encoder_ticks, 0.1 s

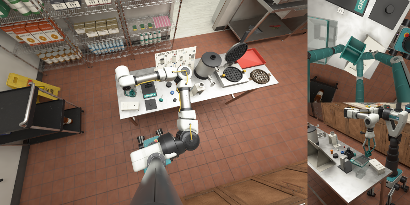R joints 104 23 -85 111 100 -94 -78, 516 26 202, 1 0 -100, -97 24 -1, 24, tips 0 -39 201, 5 6 199, -5 6 199. Torso joints 306. Camera 92 -23 1005, 34 -12 -93, -33 -94 0
3230,2311,1076,3312,3191,973,1165,24,0,-39,201,5,6,199,-5,6,199,306

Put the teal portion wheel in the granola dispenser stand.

3249,2385,1092,3293,3205,937,1046,8,0,-13,196,0,-7,194,0,-8,194,311
